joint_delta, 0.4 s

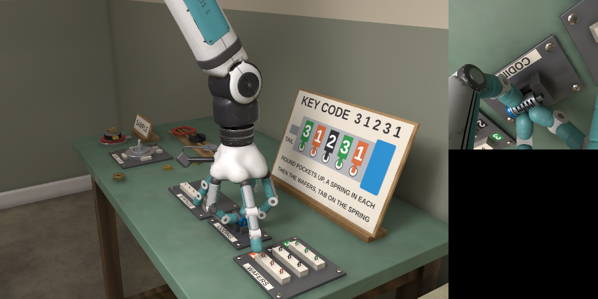R joints 11 61 89 -8 29 4, 616 -123 24, 0 -7 -100, 99 -13 1, 15, tips 0 -15 132, 105 -34 136, 7 13 132, -9 15 133, -105 -34 135. Torso joints 807. Base. Camera 173 -657 426, 57 74 -36, 80 -61 0

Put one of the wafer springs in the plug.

R500501500500500500507t500495500i499500502m504504500r497504500l498500499 B500500500
